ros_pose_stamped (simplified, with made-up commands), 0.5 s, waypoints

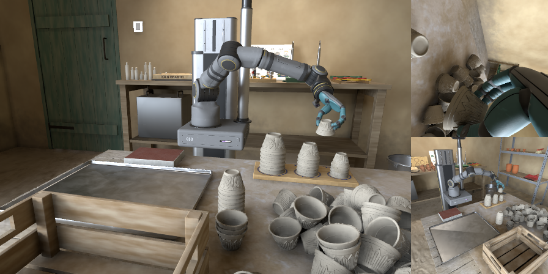R 369 465 195, 61 -37 -70, 51 86 -2, 37, tips 13 13 105, 18 65 105, 3 61 106. Base. Camera 1308 284 379, -94 -21 -25, -22 97 0
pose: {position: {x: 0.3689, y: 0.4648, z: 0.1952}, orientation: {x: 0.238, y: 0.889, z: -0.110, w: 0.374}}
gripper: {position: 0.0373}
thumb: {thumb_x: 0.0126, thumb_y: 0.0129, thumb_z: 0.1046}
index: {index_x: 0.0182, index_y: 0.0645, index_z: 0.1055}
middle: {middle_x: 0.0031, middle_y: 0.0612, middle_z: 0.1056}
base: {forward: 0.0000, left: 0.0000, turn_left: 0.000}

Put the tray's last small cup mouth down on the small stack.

pose: {position: {x: 0.3339, y: 0.5278, z: 0.1259}, orientation: {x: 0.113, y: 0.873, z: -0.067, w: 0.470}}
gripper: {position: 0.0228}
thumb: {thumb_x: 0.0135, thumb_y: 0.0270, thumb_z: 0.1025}
index: {index_x: 0.0179, index_y: 0.0553, index_z: 0.1042}
middle: {middle_x: 0.0033, middle_y: 0.0554, middle_z: 0.1042}
base: {forward: 0.0006, left: -0.0002, turn_left: 0.000}
